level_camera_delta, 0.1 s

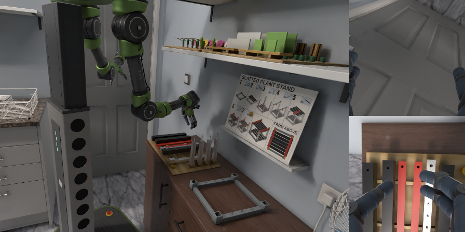R 151 514 1373, 25 95 21, 51 5 -86, 35, tips 0 -27 146, 12 26 146, -12 26 146. L -469 361 1947, 1 88 48, -74 33 -59, 126, tips 0 75 145, 12 -74 147, -12 -74 147. Base. Camera 1471, 3 32 95, 100 -8 0

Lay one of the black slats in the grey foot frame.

R507540432484509521501t500500500i500500500m500500500 L500500500500500500500 B500500500
